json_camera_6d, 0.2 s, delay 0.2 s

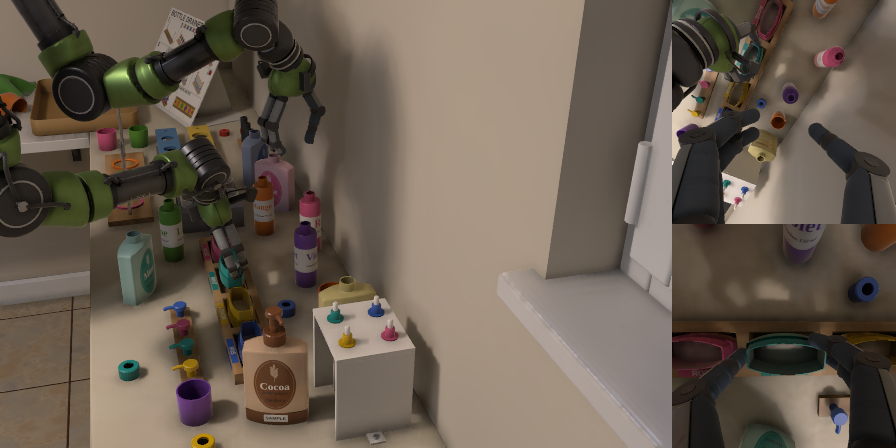R -198 65 1523, 24 85 47, 35 38 -86, 72, tips 0 -47 145, 12 34 146, -12 50 146. L -76 -149 1424, -1 89 46, 76 -29 58, 53, tips 0 36 145, 12 -34 147, -12 -35 147. Base. Camera 812, 0 -89 -45
{"right": {"position": [-0.198, 0.065, 1.523], "rotation": [0.904, -0.373, 0.207, 0.351, 0.375, -0.858], "gripper": 0.072, "thumb": [0.000, -0.047, 0.145], "index": [0.012, 0.034, 0.146], "middle": [-0.012, 0.050, 0.146]}, "left": {"position": [-0.076, -0.149, 1.424], "rotation": [-0.645, -0.355, 0.676, 0.764, -0.289, 0.577], "gripper": 0.053, "thumb": [0.000, 0.036, 0.145], "index": [0.012, -0.034, 0.147], "middle": [-0.012, -0.035, 0.147]}, "base": [0.000, 0.000, 0.000]}

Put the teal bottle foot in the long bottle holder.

{"right": {"position": [-0.198, 0.081, 1.530], "rotation": [0.903, -0.361, 0.233, 0.368, 0.371, -0.852], "gripper": 0.057, "thumb": [0.000, -0.036, 0.145], "index": [0.012, 0.033, 0.146], "middle": [-0.012, 0.034, 0.146]}, "left": {"position": [-0.076, -0.149, 1.424], "rotation": [-0.645, -0.356, 0.676, 0.764, -0.289, 0.577], "gripper": 0.054, "thumb": [0.000, 0.036, 0.145], "index": [0.012, -0.035, 0.147], "middle": [-0.012, -0.034, 0.146]}, "base": [0.000, 0.000, 0.000]}
